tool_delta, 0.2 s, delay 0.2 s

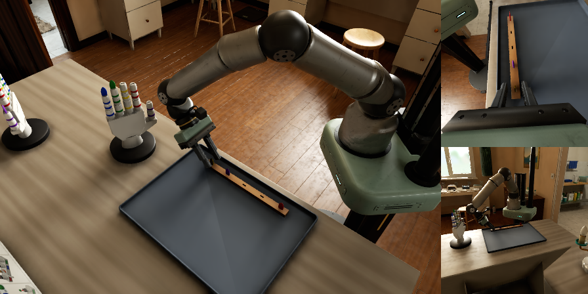R -21 708 652, 49 77 -41, -65 1 -76, 30. Base. Camera 743, 0 71 70, 100 -1 0

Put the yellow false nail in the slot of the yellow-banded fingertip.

R500500500500500500470 B500500500
